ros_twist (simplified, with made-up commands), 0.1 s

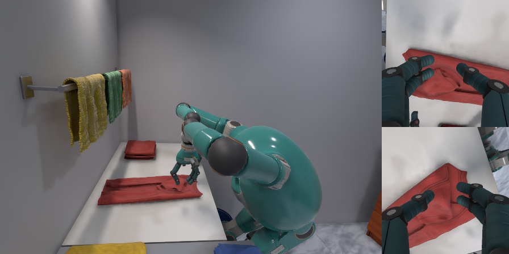R 359 -79 870, 2 3 -100, -89 46 0, 34, tips 0 -26 145, 12 25 146, -12 25 146. L 398 107 892, 6 -7 -100, 95 32 4, 34, tips 0 26 146, 12 -25 147, -12 -25 147. Base. Camera 474 868 1356, -11 -95 -29, -99 10 6

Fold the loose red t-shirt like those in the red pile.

right_twist: {linear: {x: -0.019, y: -0.007, z: -0.031}, angular: {x: 0.04, y: -0.05, z: 0.63}}
right_gripper: {position: 0.034}
right_thumb: {thumb_x: 0.000, thumb_y: 0.000, thumb_z: 0.000}
right_index: {index_x: 0.000, index_y: 0.000, index_z: 0.000}
right_middle: {middle_x: 0.000, middle_y: 0.000, middle_z: 0.000}
left_twist: {linear: {x: -0.069, y: -0.048, z: -0.043}, angular: {x: 0.00, y: 0.01, z: -0.32}}
left_gripper: {position: 0.034}
left_thumb: {thumb_x: 0.000, thumb_y: 0.000, thumb_z: 0.000}
left_index: {index_x: 0.000, index_y: 0.000, index_z: 0.000}
left_middle: {middle_x: 0.000, middle_y: 0.000, middle_z: 0.000}
cmd_vel: {linear: {x: 0.000, y: 0.000}, angular: {z: 0.00}}
